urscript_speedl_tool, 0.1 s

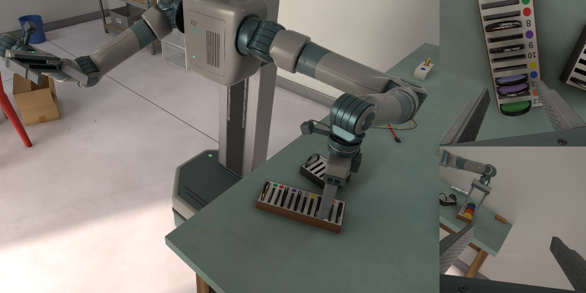R -409 410 808, 80 7 -60, -53 -40 -75, 128. L 273 627 581, 0 100 0, 38 0 92, 78. Camera 691, 0 62 79, 100 -1 0

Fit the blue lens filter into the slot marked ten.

speedl(in_tool([0.000, 0.000, 0.000, 0.00, 0.00, 0.00]), a=5) # right
rq_move(0) # right
speedl(in_tool([0.015, 0.005, 0.057, 0.00, 0.00, 0.00]), a=5) # left
rq_move(100) # left
